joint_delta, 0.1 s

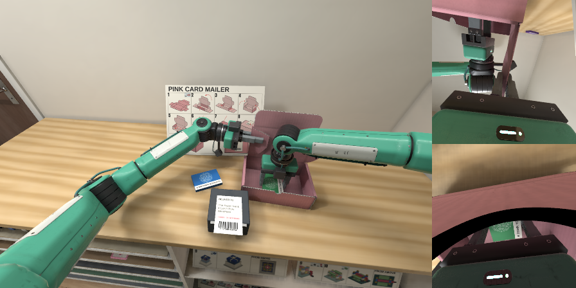R joints 93 40 -106 104 -91 76 -110, 563 -178 19, -1 0 -100, -10 -99 0, 72. L joints 58 16 -58 76 133 -52 103, 639 -117 168, -14 -99 -4, 99 -15 4, 8. Torso joints 614. Base. Camera 140 5 555, 76 5 -64, 7 -100 0

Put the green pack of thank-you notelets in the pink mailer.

R499499500498501500499518 L502502494499494500503492 B500500500
